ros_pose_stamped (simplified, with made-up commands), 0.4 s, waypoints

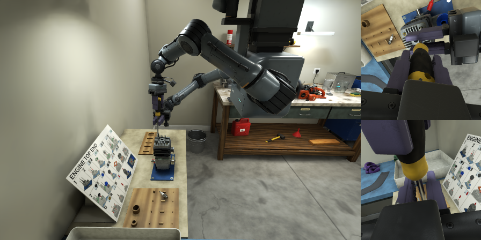R 490 -33 306, 17 99 0, 99 -17 0, 20. L 485 -62 387, 3 17 -99, -53 -83 -16, 34. Base. Camera 354 832 772, 1 -89 -46, -100 -1 0
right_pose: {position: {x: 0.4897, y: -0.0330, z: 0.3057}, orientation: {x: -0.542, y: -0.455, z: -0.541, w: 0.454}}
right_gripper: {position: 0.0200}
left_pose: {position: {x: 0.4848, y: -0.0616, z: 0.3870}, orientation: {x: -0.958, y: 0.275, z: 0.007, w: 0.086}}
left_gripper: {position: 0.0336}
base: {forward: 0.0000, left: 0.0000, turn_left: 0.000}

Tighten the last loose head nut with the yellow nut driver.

right_pose: {position: {x: 0.4897, y: -0.0329, z: 0.3058}, orientation: {x: -0.542, y: -0.455, z: -0.541, w: 0.454}}
left_pose: {position: {x: 0.4865, y: -0.0546, z: 0.3865}, orientation: {x: -0.779, y: 0.621, z: 0.040, w: 0.077}}
left_gripper: {position: 0.0239}
base: {forward: 0.0002, left: 0.0000, turn_left: 0.000}
